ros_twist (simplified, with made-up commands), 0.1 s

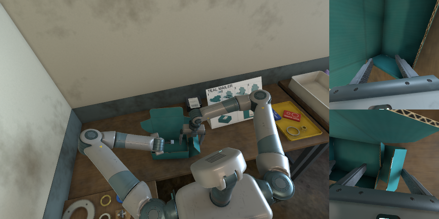R 525 -24 70, 2 14 -99, -17 -97 -15, 121. L 577 201 72, 61 7 -79, -79 -8 -61, 77. Base. Camera -151 153 1101, 71 -5 -71, -17 -98 -11

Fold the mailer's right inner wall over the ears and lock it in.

right_twist: {linear: {x: -0.008, y: -0.047, z: 0.053}, angular: {x: 0.49, y: -0.12, z: -0.03}}
right_gripper: {position: 0.119}
left_twist: {linear: {x: 0.000, y: 0.000, z: 0.000}, angular: {x: 0.00, y: 0.00, z: 0.00}}
left_gripper: {position: 0.075}
cmd_vel: {linear: {x: 0.000, y: 0.000}, angular: {z: 0.00}}
